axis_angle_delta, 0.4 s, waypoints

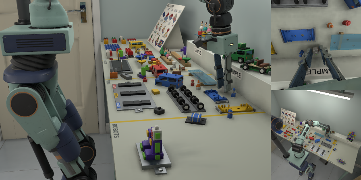R 631 -159 31, 15 4 -99, -23 97 1, 29. Base. Camera 183 -1118 349, 13 94 -32, 99 -14 -1

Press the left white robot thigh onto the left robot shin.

position: 0.0 0.0 -0.7; rotation: -0.91 0.36 0.19 0.1
base: 0.0 0.0 0.0
